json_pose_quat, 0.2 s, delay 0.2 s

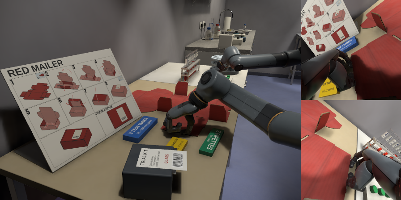R 564 -364 0, -1 -1 -100, 97 -23 0, 5, tips 17 31 108, 25 62 109, 6 44 75, -13 40 67. L 562 181 1, 0 2 -100, -97 -24 0, 5, tips 17 -31 109, 25 -62 110, 6 -43 75, -13 -40 67. Base. Camera 354 868 404, 39 -85 -36, -91 -41 -1
{"right": {"position": [0.564, -0.364, 0.000], "rotation": [0.003, 0.784, 0.621, -0.006], "gripper": 0.005, "thumb": [0.017, 0.031, 0.108], "index": [0.025, 0.062, 0.109], "middle": [0.006, 0.044, 0.075], "ring": [-0.013, 0.040, 0.067]}, "left": {"position": [0.562, 0.181, 0.001], "rotation": [0.004, -0.786, 0.618, 0.007], "gripper": 0.005, "thumb": [0.017, -0.031, 0.109], "index": [0.025, -0.062, 0.110], "middle": [0.006, -0.043, 0.075], "ring": [-0.013, -0.040, 0.067]}, "base": [0.000, 0.000, 0.000]}

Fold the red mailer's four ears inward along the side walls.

{"right": {"position": [0.564, -0.354, 0.011], "rotation": [-0.001, 0.780, 0.626, -0.008], "gripper": 0.006, "index": [0.025, 0.063, 0.111], "ring": [-0.013, 0.041, 0.067]}, "left": {"position": [0.562, 0.171, 0.015], "rotation": [0.001, -0.782, 0.624, 0.007], "gripper": 0.006, "thumb": [0.017, -0.031, 0.108], "index": [0.025, -0.062, 0.109]}}
